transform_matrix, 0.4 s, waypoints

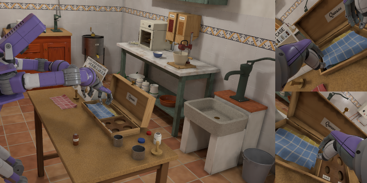R 648 -86 122, 0 0 -100, 100 -1 0, 19, tips 15 30 125, 21 64 125, 4 64 126, -13 64 121. L 596 94 111, 3 0 -100, -100 -5 -3, 21, tips 15 -29 124, 21 -65 126, 4 -65 125, -12 -65 122. Base. Camera -56 -1684 877, 48 80 -35, 87 -49 8
right matrix: 0.008 1.000 0.001 0.648 1.000 -0.008 -0.001 -0.086 -0.001 0.001 -1.000 0.122; gripper: 0.019; thumb: 0.015 0.030 0.125; index: 0.021 0.064 0.125; middle: 0.004 0.064 0.126; ring: -0.013 0.064 0.121
left matrix: 0.055 -0.998 0.028 0.596 -0.998 -0.055 0.004 0.094 -0.002 -0.028 -1.000 0.111; gripper: 0.021; thumb: 0.015 -0.029 0.124; index: 0.021 -0.065 0.126; middle: 0.004 -0.065 0.125; ring: -0.012 -0.065 0.122
base: 0.000 0.000 0.000

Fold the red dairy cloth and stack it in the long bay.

right thumb: 0.015 0.030 0.124; index: 0.021 0.063 0.125; ring: -0.013 0.065 0.122
left matrix: 0.055 -0.998 0.004 0.592 -0.998 -0.055 0.004 0.094 -0.004 -0.004 -1.000 0.127; ring: -0.013 -0.065 0.122
